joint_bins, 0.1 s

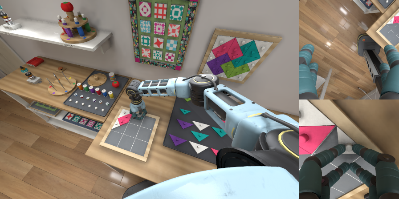R joints 68 20 -97 68 -100 73 -45, 494 -102 42, -10 -1 -99, 8 -100 0, 10, tips 19 -13 131, 19 13 131, -19 8 131, -19 -7 131. L joints 149 46 -131 65 -58 112 -80, 472 392 552, 0 0 -100, 0 -100 0, 112, tips 19 66 131, 19 -66 131, -19 -66 131, -19 66 131. Torso joints 812. Base. Head -21 52. Camera 125 -26 685, 57 -22 -79, -36 -93 0

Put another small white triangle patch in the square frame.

128 128 128 128 128 128 128 46 128 125 128 128 130 128 128 131 128 128 124 128 128 128 128 128 128 128 128 255 128 128 128 128 128 128 128 128 128 128 128 128 128 128 128 128 128 128
